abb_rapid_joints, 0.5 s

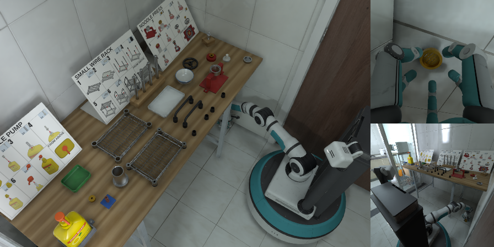R joints 25 78 52 0 51 -78, 686 -288 52, 0 0 -100, 60 80 0, 66, tips 0 -41 147, 39 -12 147, 24 34 147, -24 33 147, -39 -13 147. Torso joints 27. Base. Camera 167 1091 2093, 31 -49 -82, -84 -55 1
MoveAbsJ [24.7,77.5,52.0,0.0,50.6,-78.1], vmax, fine, tool0;
g_MoveTo 66.2;
Set_thumb [0.0,-40.7,146.8];
Set_index [39.4,-12.5,146.6];
Set_middle [24.3,33.6,146.7];
Set_ring [-24.1,33.3,146.7];
Set_little [-38.9,-12.5,146.6];
Set_torso [26.8];
Set_base [0.0,0.0,0.0];

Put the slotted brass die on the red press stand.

MoveAbsJ [24.8,83.2,46.5,0.0,50.2,-78.2], vmax, fine, tool0;
g_MoveTo 66.4;
Set_thumb [0.0,-41.3,146.8];
Set_index [39.2,-12.5,146.6];
Set_middle [24.1,33.5,146.7];
Set_ring [-24.6,33.1,146.7];
Set_little [-39.2,-12.6,146.6];
Set_base [0.0,0.1,0.0];
